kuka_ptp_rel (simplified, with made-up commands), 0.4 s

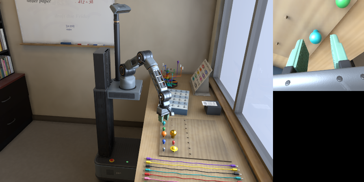R joints 51 51 86 0 44 -4, 389 -406 61, 0 0 -100, -73 -68 0, 42. Torso joints 573. Base. Camera 351 -1809 896, -11 91 -40, 99 12 1

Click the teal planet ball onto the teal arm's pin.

PTP_REL {A1 -0.53, A2 3.76, A3 -1.81, A4 -0.01, A5 -1.95, A6 0.54}
